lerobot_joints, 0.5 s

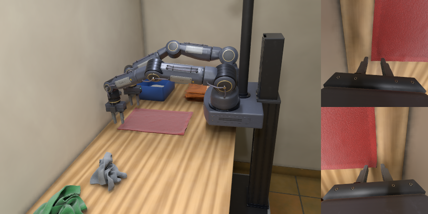R joints -2 83 17 36 -38 72 -67, 652 -95 48, -7 0 -100, 100 -3 -7, 37. L joints 3 81 14 36 -36 72 -77, 659 166 48, -8 0 -100, -100 2 8, 37. Torso joints 576. Base. Camera 6 1540 809, 25 -87 -41, -97 -25 -5
{"right_j1.pos": -2.0, "right_j2.pos": 83.4, "right_j3.pos": 16.7, "right_j4.pos": 35.8, "right_j5.pos": -38.1, "right_j6.pos": 72.3, "right_j7.pos": -67.3, "right_grip.pos": 33, "left_j1.pos": 3.3, "left_j2.pos": 80.9, "left_j3.pos": 13.8, "left_j4.pos": 36.0, "left_j5.pos": -35.9, "left_j6.pos": 71.9, "left_j7.pos": -77.2, "left_grip.pos": 34, "t1.pos": 575.7, "forward.pos": 0.0, "left.pos": 0.0, "turn_left.pos": 0.0}

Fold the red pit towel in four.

{"right_j1.pos": -1.9, "right_j2.pos": 86.9, "right_j3.pos": 16.2, "right_j4.pos": 33.1, "right_j5.pos": -38.2, "right_j6.pos": 71.0, "right_j7.pos": -67.9, "right_grip.pos": 33, "left_j1.pos": 3.8, "left_j2.pos": 84.4, "left_j3.pos": 13.4, "left_j4.pos": 33.1, "left_j5.pos": -36.0, "left_j6.pos": 70.8, "left_j7.pos": -78.0, "left_grip.pos": 34, "t1.pos": 575.8, "forward.pos": 0.0, "left.pos": 0.0, "turn_left.pos": 0.0}
